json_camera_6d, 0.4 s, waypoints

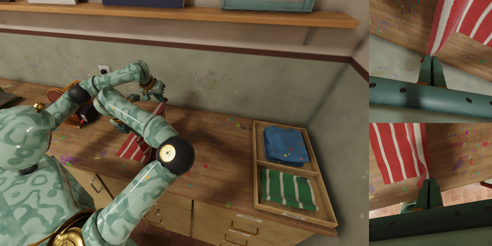R -188 43 709, 23 53 82, 94 8 -32, 2. L -117 -120 877, 36 45 82, -92 0 40, 2. Base. Camera 738, -1 -73 -68
{"right": {"position": [-0.188, 0.043, 0.709], "rotation": [0.238, -0.843, 0.483, 0.945, 0.085, -0.317], "gripper": 0.002}, "left": {"position": [-0.117, -0.120, 0.877], "rotation": [-0.177, 0.894, -0.412, -0.917, 0.002, 0.399], "gripper": 0.002}, "base": [0.000, 0.000, 0.000]}

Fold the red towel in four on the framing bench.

{"right": {"position": [-0.142, 0.081, 0.718], "rotation": [0.229, -0.833, 0.504, 0.943, 0.063, -0.326], "gripper": 0.002}, "left": {"position": [-0.071, -0.089, 0.893], "rotation": [-0.140, 0.905, -0.401, -0.903, 0.049, 0.426], "gripper": 0.000}, "base": [0.000, 0.000, 0.000]}
